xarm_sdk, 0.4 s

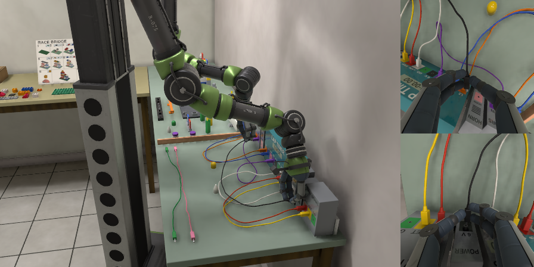R 530 -164 836, -6 3 -100, -52 85 5, 5, tips 0 -11 145, 12 11 146, -12 11 147. L 370 128 891, 20 -20 -96, -54 79 -28, 5, tips 0 11 145, 12 -11 147, -12 -12 146. Base. Camera 432 -1103 1508, -18 88 -44, 98 19 -2
right.set_servo_cartesian([530.3, -163.7, 836.1, 176.9, -2.0, -148.3])
right.set_gripper_position(33)
right.move_thumb(0.0, -10.9, 144.9)
right.move_index(11.5, 11.3, 146.4)
right.move_middle(-11.5, 10.9, 146.9)
left.set_servo_cartesian([370.4, 128.1, 890.7, -163.7, 3.0, -144.8])
left.set_gripper_position(35)
left.move_thumb(0.0, 11.3, 144.7)
left.move_index(11.5, -10.5, 146.6)
left.move_middle(-11.5, -11.6, 146.5)
base.move(0.0, 0.0, 0.0)

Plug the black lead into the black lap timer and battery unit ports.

right.set_servo_cartesian([538.1, -161.0, 835.6, 177.0, -2.5, -147.5])
right.set_gripper_position(0)
right.move_thumb(0.0, -1.9, 140.8)
right.move_index(11.5, 3.6, 142.9)
right.move_middle(-11.5, 2.2, 142.9)
left.set_servo_cartesian([369.7, 127.9, 891.0, -163.7, 3.0, -144.9])
left.set_gripper_position(0)
left.move_thumb(0.0, 3.9, 141.8)
left.move_index(11.5, -3.5, 143.7)
left.move_middle(-11.5, -4.6, 143.6)
base.move(-0.2, -0.2, 0.0)
